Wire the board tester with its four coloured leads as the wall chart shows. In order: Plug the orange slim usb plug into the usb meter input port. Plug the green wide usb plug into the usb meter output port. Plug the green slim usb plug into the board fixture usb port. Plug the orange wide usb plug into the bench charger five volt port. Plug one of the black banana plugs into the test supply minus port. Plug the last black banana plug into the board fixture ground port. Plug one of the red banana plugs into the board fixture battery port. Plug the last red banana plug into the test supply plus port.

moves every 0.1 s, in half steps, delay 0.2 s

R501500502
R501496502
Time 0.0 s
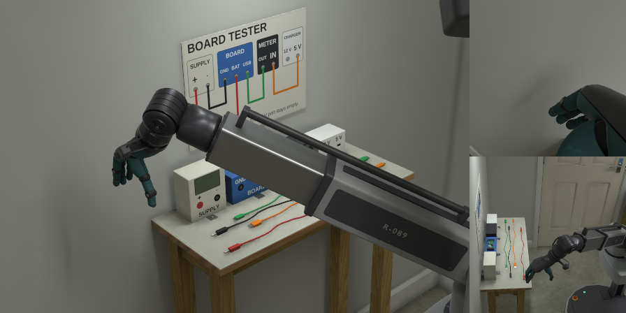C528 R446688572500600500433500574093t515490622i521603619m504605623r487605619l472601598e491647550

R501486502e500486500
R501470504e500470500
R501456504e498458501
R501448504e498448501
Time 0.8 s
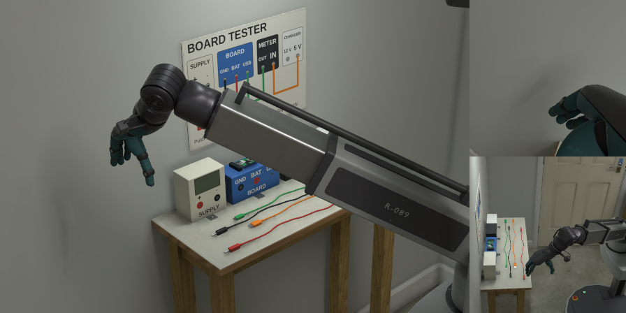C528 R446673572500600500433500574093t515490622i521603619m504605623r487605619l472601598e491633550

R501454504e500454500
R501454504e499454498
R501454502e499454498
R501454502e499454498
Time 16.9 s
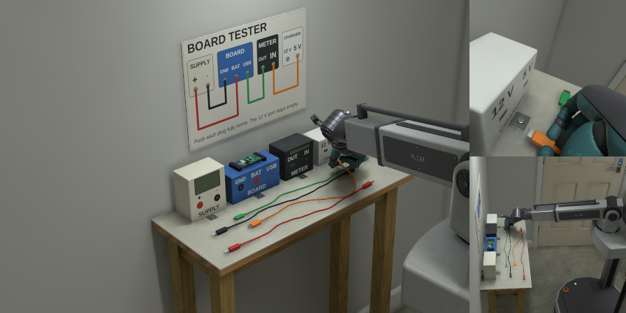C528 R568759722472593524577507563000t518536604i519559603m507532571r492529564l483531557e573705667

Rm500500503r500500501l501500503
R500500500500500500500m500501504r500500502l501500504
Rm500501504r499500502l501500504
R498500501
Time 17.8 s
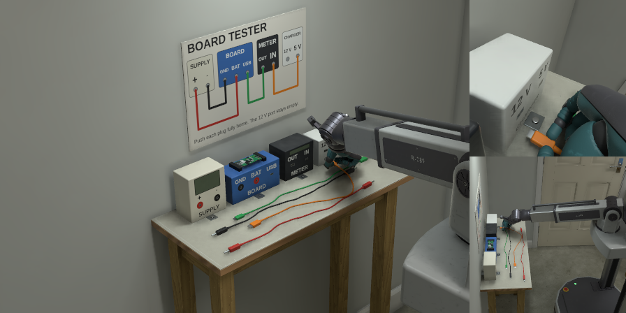C528 R564760724468591527576507565000t518536604i519559604m507533577r492529569l483530561e571708668

R491504506
R494504508
R496504507t500502499i501498499
R495504505
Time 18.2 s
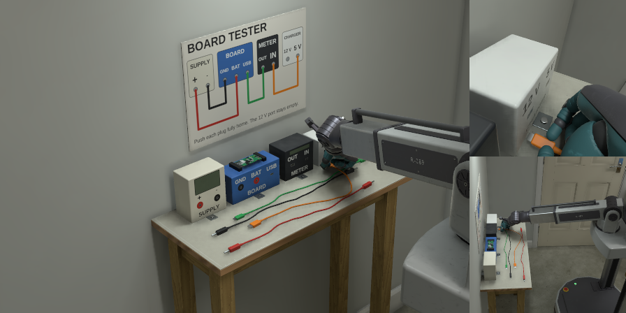C528 R562761725468590530577507564000t518536604i519558603m507533577r492529570l483531562e570709669

R495504505m500501501
R497506505i500498500
R497506505
R497508503
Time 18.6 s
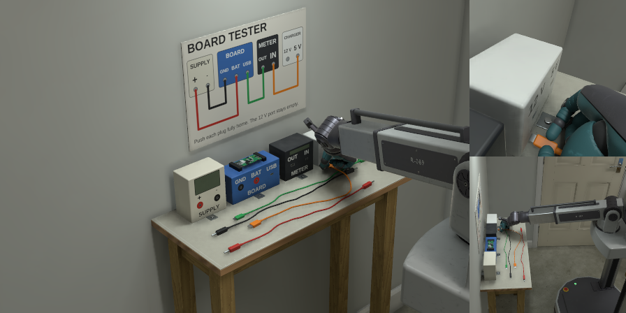C528 R562762726468590530577507564000t518536604i520558603m507533578r492529570l483531562e569710670

R495510505
hold
R495512505t500502499i500497499m500500499
Rr500500498
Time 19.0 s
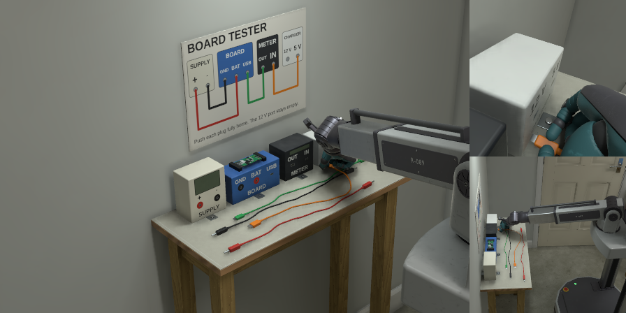C528 R562762727468590530577506564000t518537604i519558604m507534578r492529570l483531562e569710670

Rm500499498l501500500
Rr500500497
hold
R495510503501500504500
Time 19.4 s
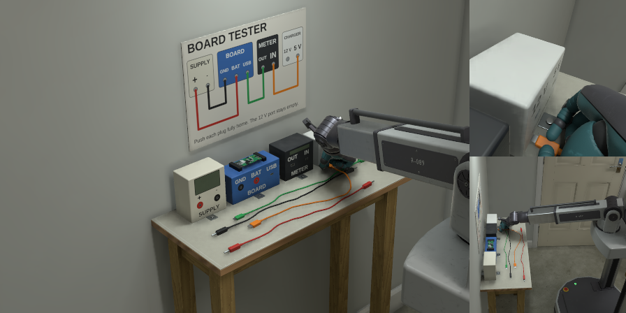C528 R562762727469590529577506564000t518537604i519558603m507533577r492529569l483531562e569710671

hold
hold
R498506501t501503498i501496498r499500499
R499502498m499501502r499500501l500501503
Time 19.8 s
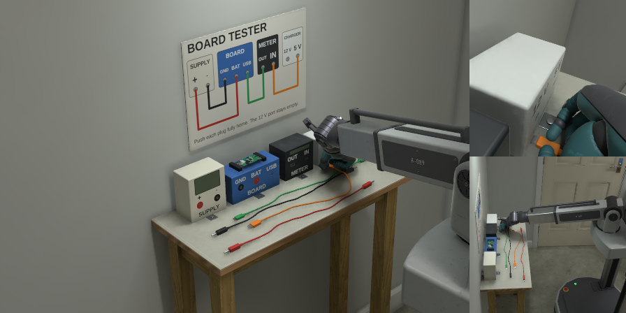C528 R562762727468590529577507564000t518537604i519558603m507533576r492529569l484531561e569710671

R503498495m499501503r499500502l500501504
R506492490503500503500
R514480482508500506500t500505497i501495497
R517470471508500508500t500506497i501494497
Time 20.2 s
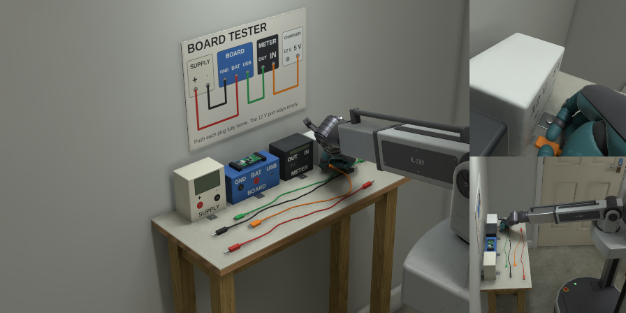C528 R562762726467590530577507564000t518537604i519558603m506534578r492529571l483531563e570709669

R498472453508500506500
R472480441505500505500t500507496i501493496m500500499r500500498l501500500
R451490443
R446498454t501509495i501492496m500500498r500500497l501500499
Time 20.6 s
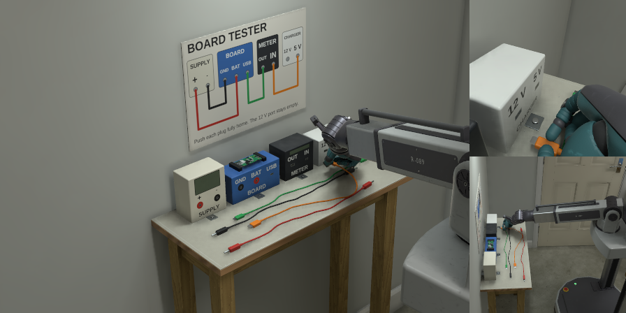C528 R562756718463586535576507564000t518537604i520558603m506534579r492530572l483531564e572706658

R453506479t501510494i501491495r500500497
R466508503
R480506510t501511493i502490494m500499498r500500497l501500499
Rt501512492i502489493r500500496
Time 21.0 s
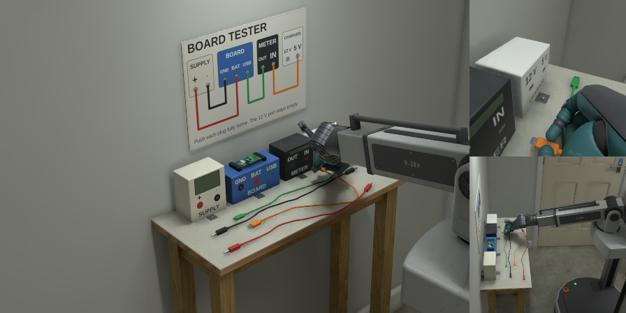C528 R552756711463586535576507564000t518537604i519558604m506534577r492530570l483531562e564706653

Rt501510494i502491495m501499496l501500497
Rt501508495i501493496m501499496r500499496
Rm500499496r500500496l500500497
Rm500500497r500500496
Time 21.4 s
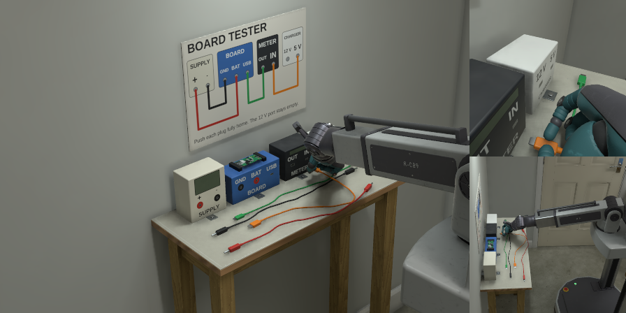C528 R551756712463586535576507564000t518537604i522557604m507533574r492530567l483531560e563706653

R501502502
R501502504
hold
hold
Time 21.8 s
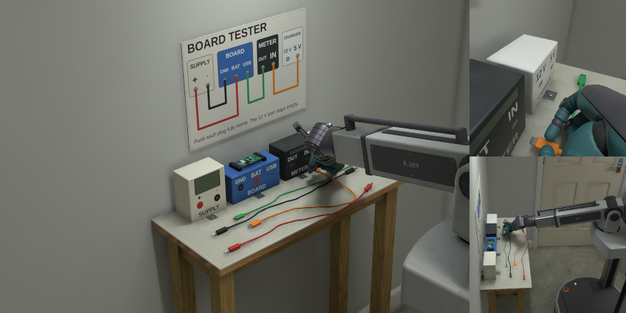C528 R551756712463586535576507564000t517537604i520557604m507532571r492529564l483531557e563706654

hold
R497498505505502503500
R495494512510502506500
R492492517512504507500
R492492517512504507500
